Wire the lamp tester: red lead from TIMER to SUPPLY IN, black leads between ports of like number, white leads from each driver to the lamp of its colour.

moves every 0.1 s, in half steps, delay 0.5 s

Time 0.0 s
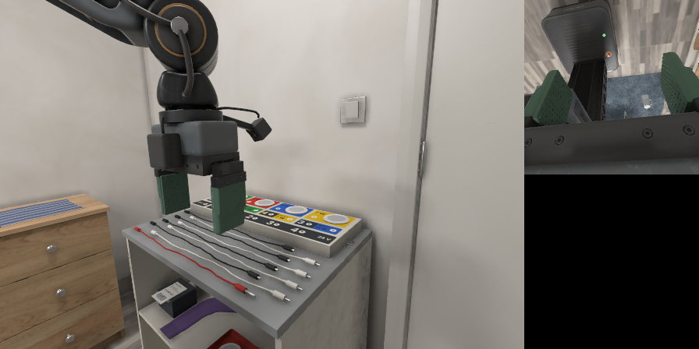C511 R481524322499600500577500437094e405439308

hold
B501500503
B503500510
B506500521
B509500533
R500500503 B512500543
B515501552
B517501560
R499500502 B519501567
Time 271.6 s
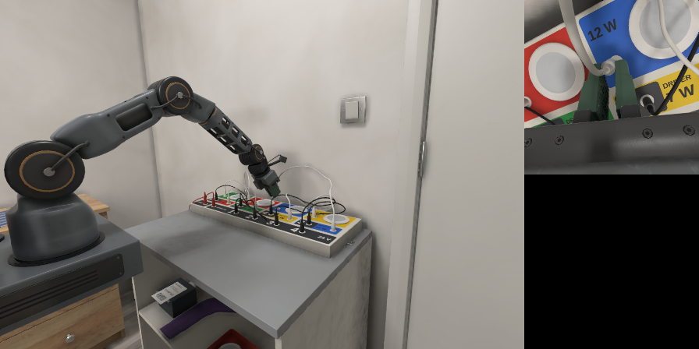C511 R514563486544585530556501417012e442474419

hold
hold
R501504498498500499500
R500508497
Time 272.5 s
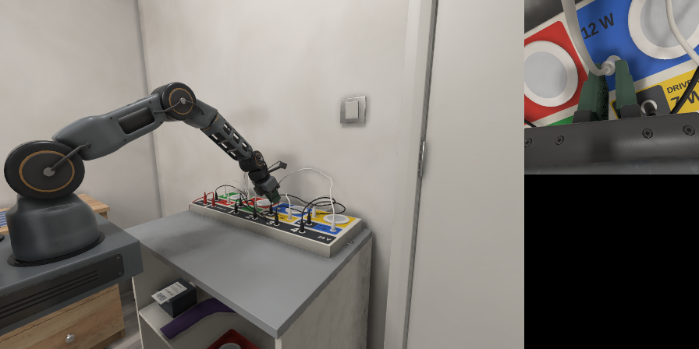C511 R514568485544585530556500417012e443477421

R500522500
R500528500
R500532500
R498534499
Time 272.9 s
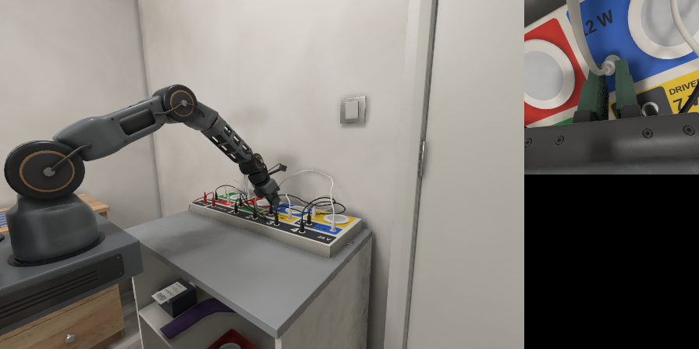C511 R513571485544585530556500417012e443479421

R497538498
hold
hold
hold
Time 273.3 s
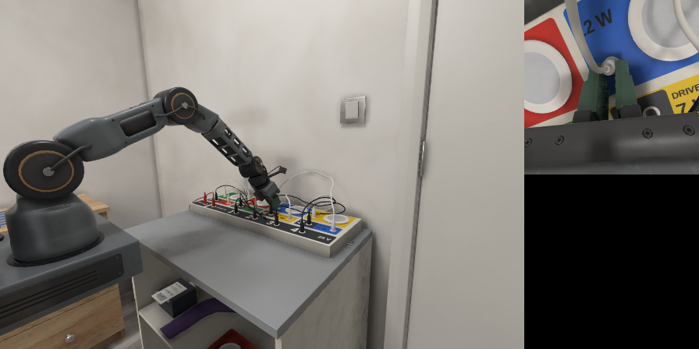C511 R514573485545584531556500417012e444480422

hold
R497512498
R497500498
R497496498
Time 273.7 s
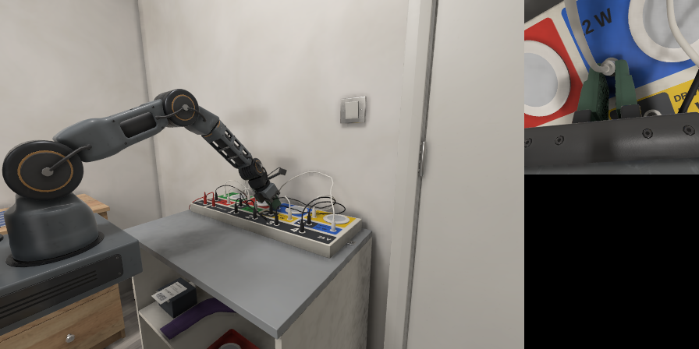C511 R514574485546583531556500417012e444481422

hold
hold
R498496499500500500511
hold
hold
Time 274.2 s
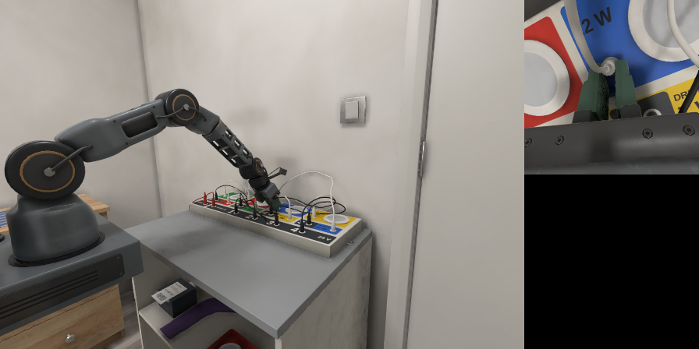C511 R514574485545584530556500417012e444481422

hold
hold
hold
R497494498
R492488494
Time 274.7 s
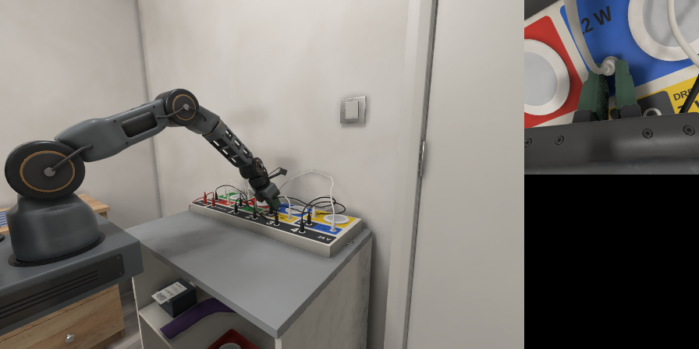C511 R514574485544585530556500417015e444481422

R485472489
R479456485
R476440485
R481438489
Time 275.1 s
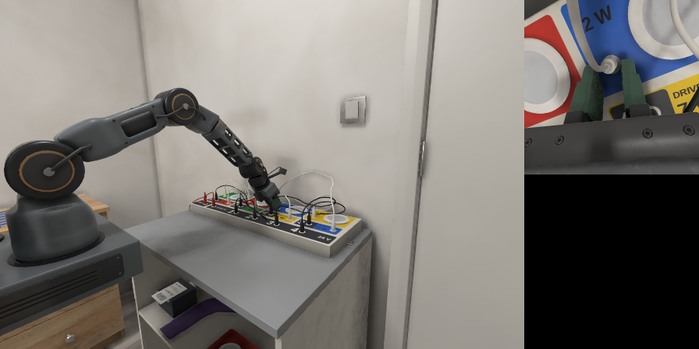C511 R513574485544585530556500417023e444481422

R485438489
R487436488
R478432476
R466430465
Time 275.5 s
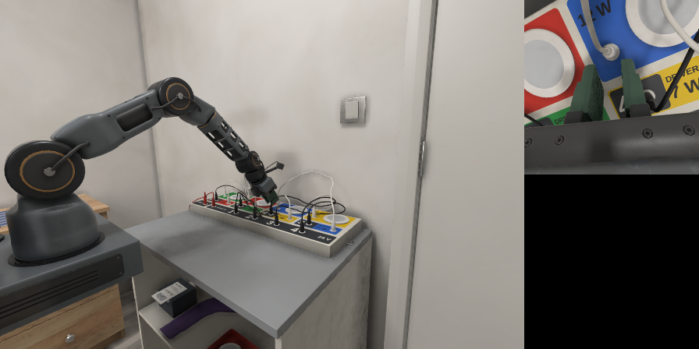C511 R510567483544584530556500417023e441474420

R452434450500500500538
R440438439
R433448432
R431460428
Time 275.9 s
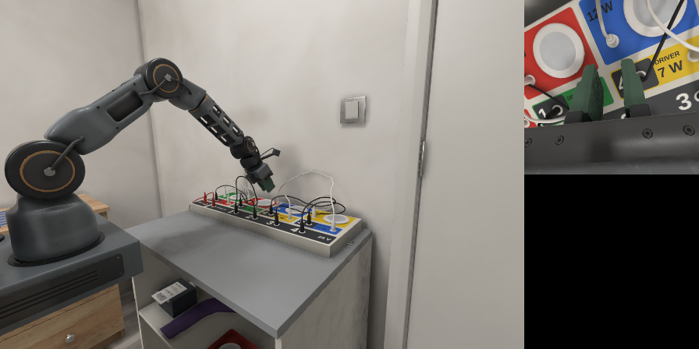C511 R507553480544584530556500417023e437464415

R429476427
R426486425
R418486419496498505500
R417480403
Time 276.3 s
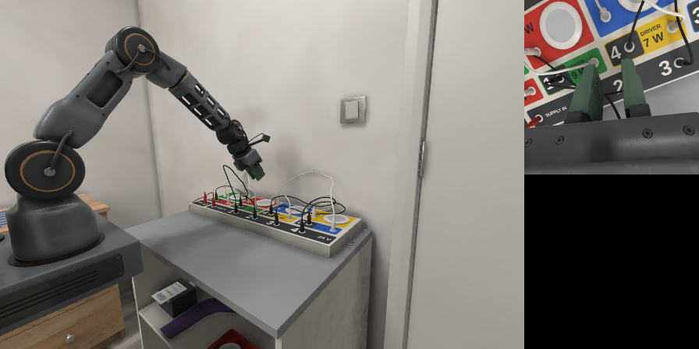C511 R496539469545584530556500417023e427450405

R492488484500500500494 B500500500
hold
hold
hold
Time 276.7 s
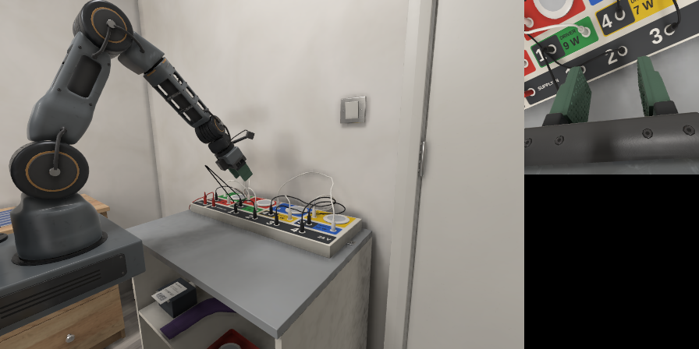C511 R483538458546583532557501418055e416441394

hold
R475502477
R476504478
hold
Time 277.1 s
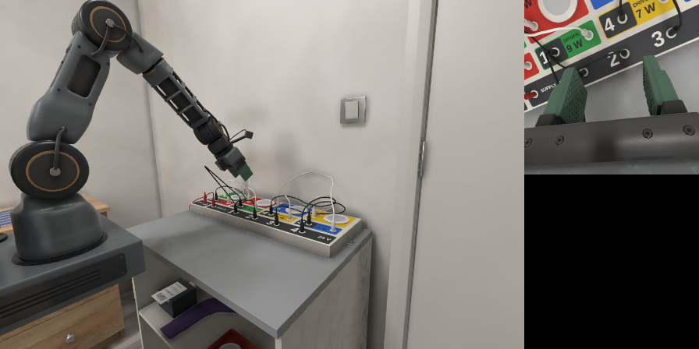C511 R485537460549581534556501417059e416441394

R477504481
hold
R477506484
hold
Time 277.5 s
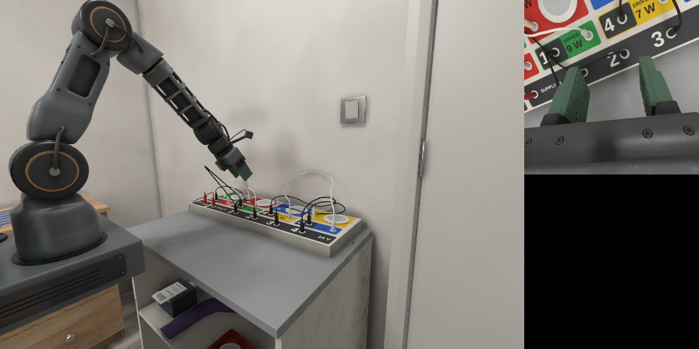C511 R485537459549581534556501417054e416441394

R479506485
R479508485
R479508488
R479506488498498506486
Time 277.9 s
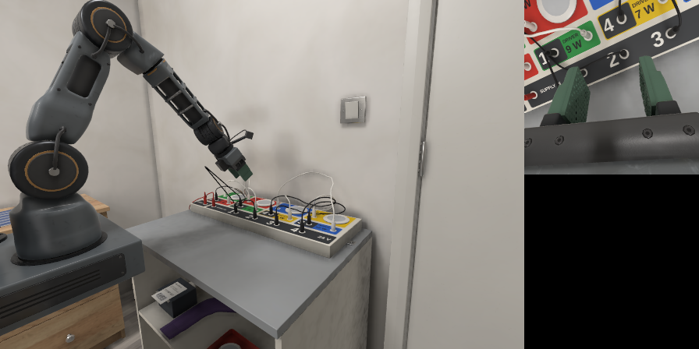C511 R485537460549581534556501417054e416441395

R484506491
R491506496
R498508503
R508508513
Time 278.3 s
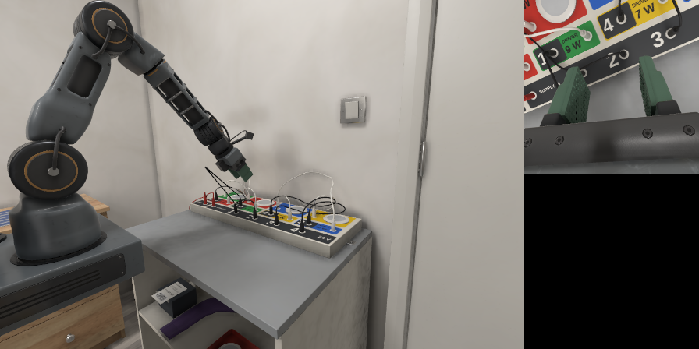C511 R485538460549581533556500417054e417441395

R520506524
R528508533
R534510539
R536508539
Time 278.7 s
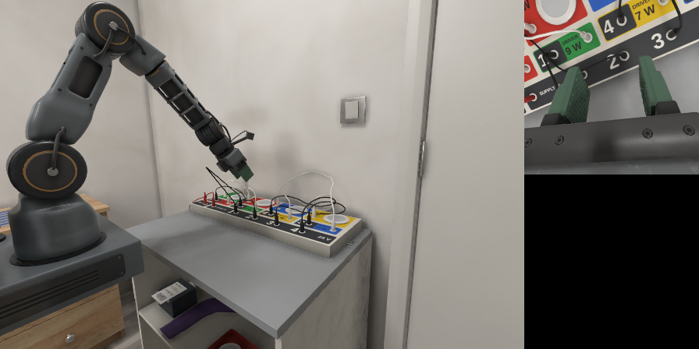C511 R486538460549581533556500417049e417442396

R539504538
R540502536
R540502536
R535502533
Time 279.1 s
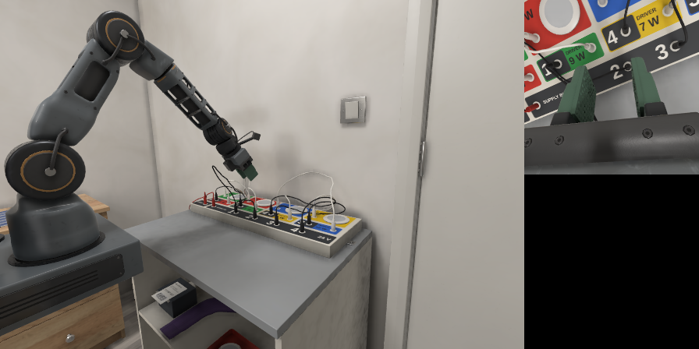C511 R491539466547582533556501417040e421445400

R532500528
R524500522
R517500515
R507500507
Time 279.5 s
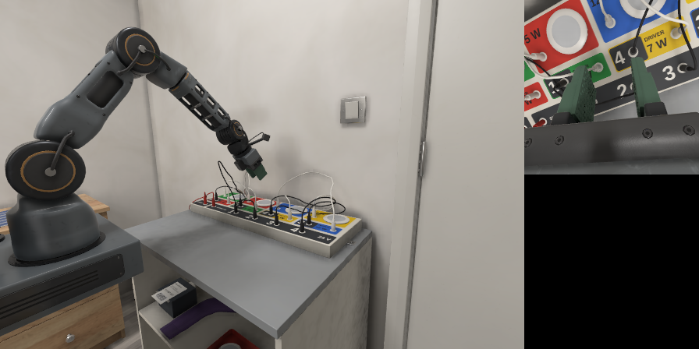C511 R499540474546582533556501417040e427451406

R503498502
hold
hold
hold
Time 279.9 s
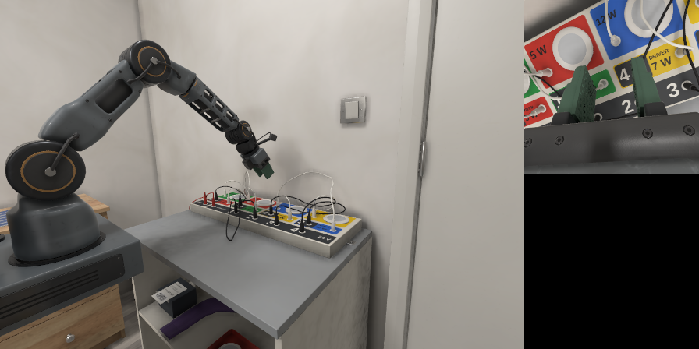C511 R505541479546582533556501417040e431456410

hold
hold
hold
hold
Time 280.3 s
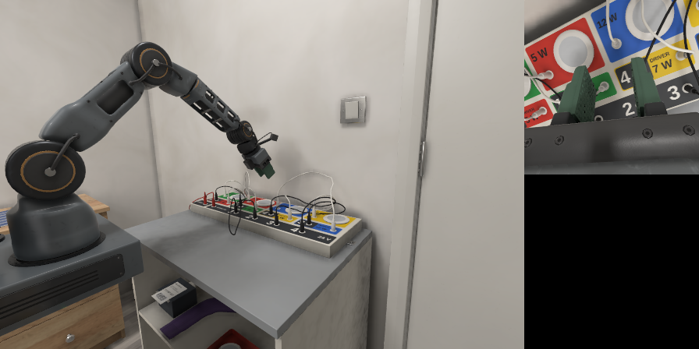C511 R506541480546582533557501418040e432457411

hold
hold
hold
hold
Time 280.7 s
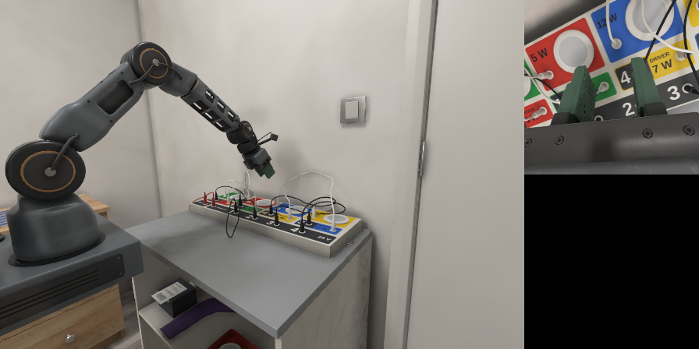C511 R506541480546582533557501418040e432457411

hold
R498500499
R487502498498504503500
R469506495498510506484
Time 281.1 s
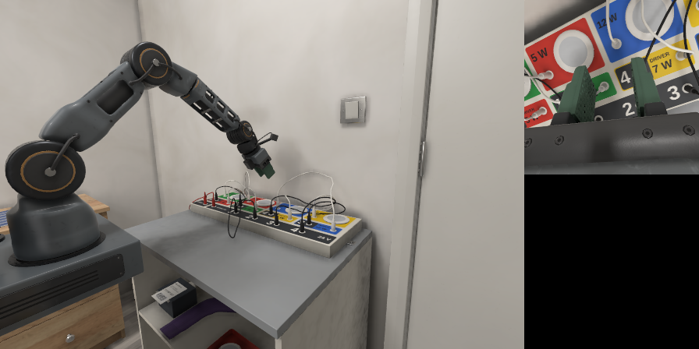C511 R506541480546582533556501417040e432457411

R443508493496516509500
R421510490495518511500
R409510489495520511500
R405512488495520511500
R405520488495520511500
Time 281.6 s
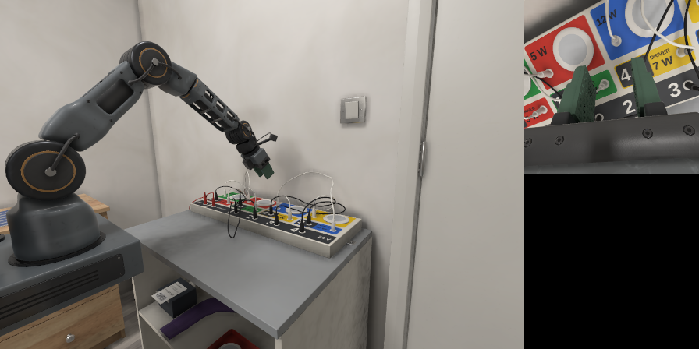C511 R504541479546583531555501416040e432456411

R407530489493520513500
R417554489495520514500
R430576491496518512500
R455588494497512508500
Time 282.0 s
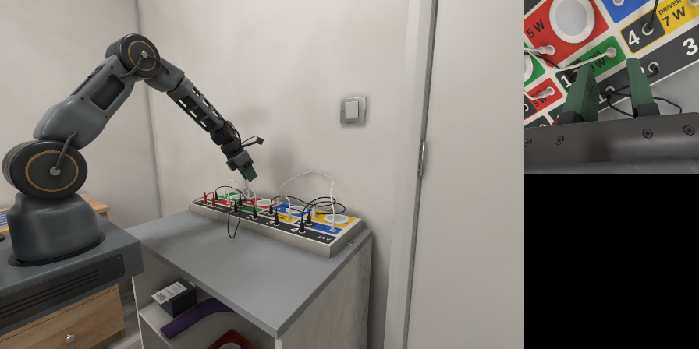C511 R488543477544587523543502410028e425452410

R480586498496506505500
R494566498
R498544499
R500520500
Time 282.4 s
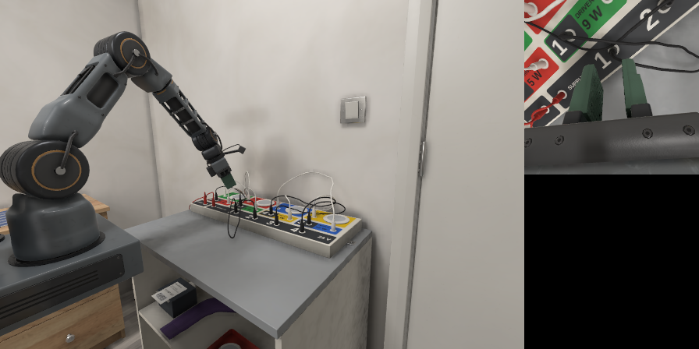C511 R469551475539591513529502404024e418450412

hold
hold
hold
R508504503503500500500
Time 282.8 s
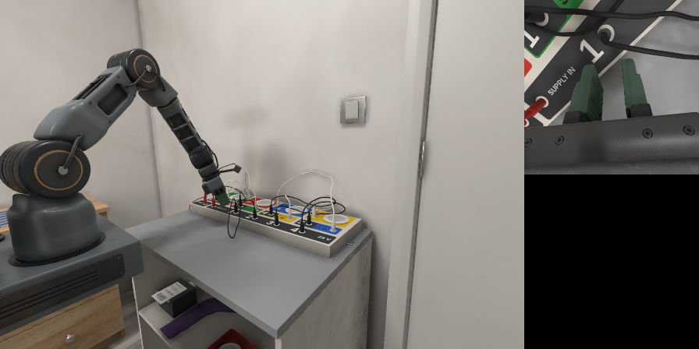C511 R465567474537592510525500403024e420457419

R515510506
R521514508503502500500
R523516509504502501500
R523514509506502499500
R520512507
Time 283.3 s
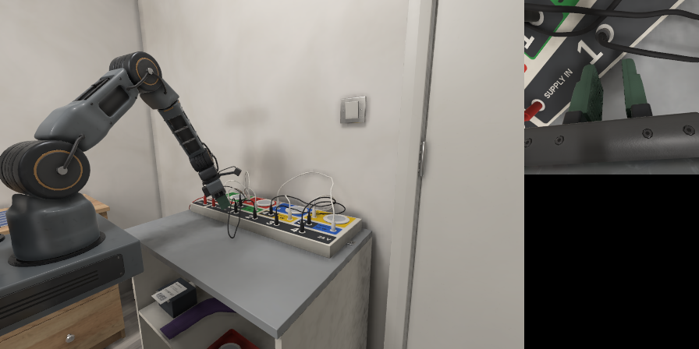C511 R465569474537592510525500403024e421458421

R510506503
hold
R500500500
R500500500500500500476
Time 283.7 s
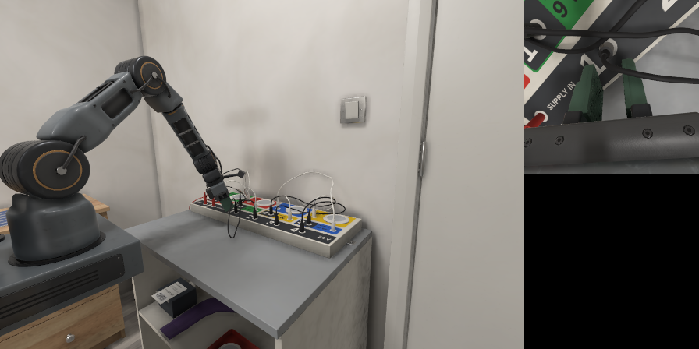C511 R469571476537592512524503403024e423461422

hold
hold
hold
hold
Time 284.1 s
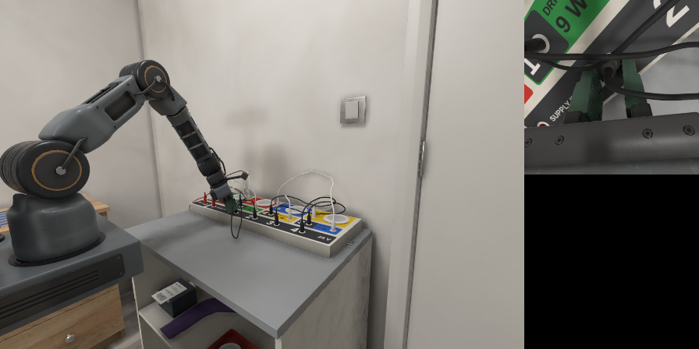C511 R472573477537592513524504403024e425463423

hold
hold
hold
hold
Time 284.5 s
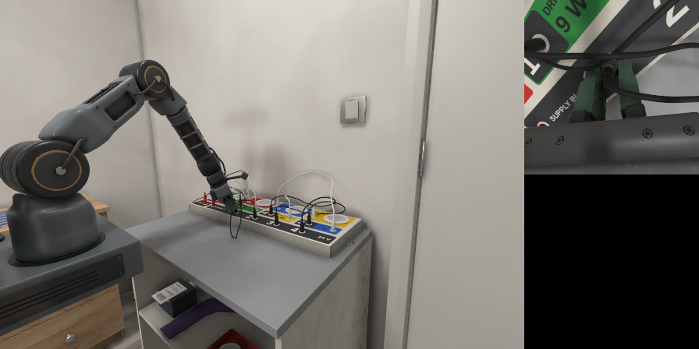C511 R472573477537592513524504403013e425463423

hold
R499500502
hold
hold
R499500502495500496500
R500500503493500493500
R500500503495500494500
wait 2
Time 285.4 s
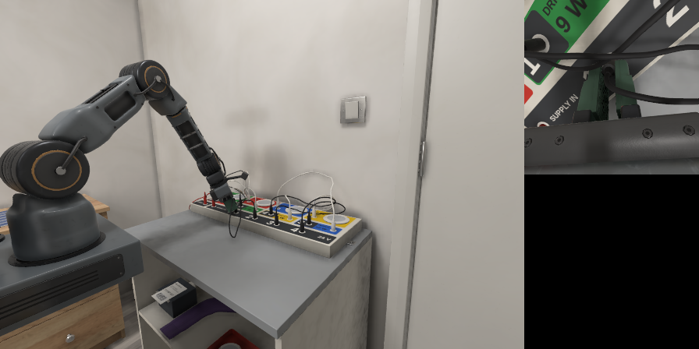C511 R472573477538592513524504403012e425463423

R502508501
R502516501
R502524501
R499528502
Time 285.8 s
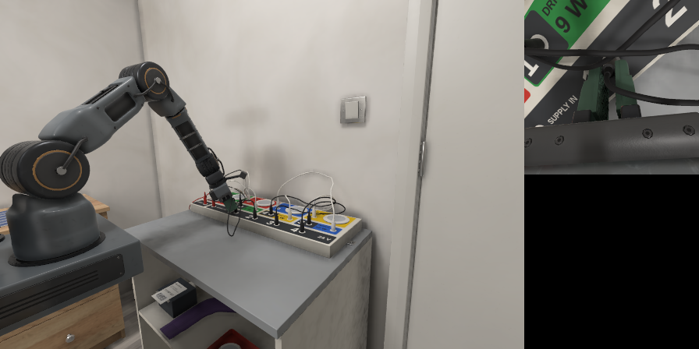C511 R471573477541591509523499403012e424463424

R497528500
hold
hold
hold
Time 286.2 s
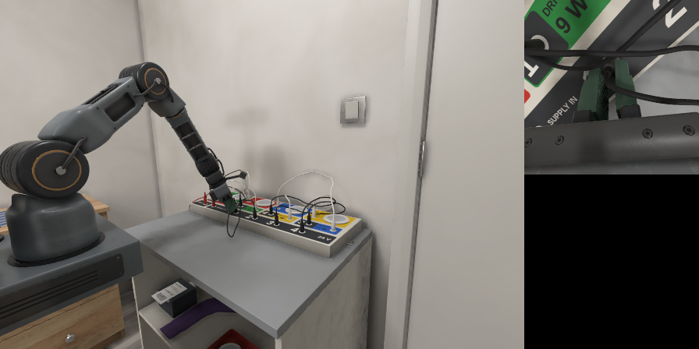C511 R472573477542590510523500403012e424464424

hold
hold
hold
hold
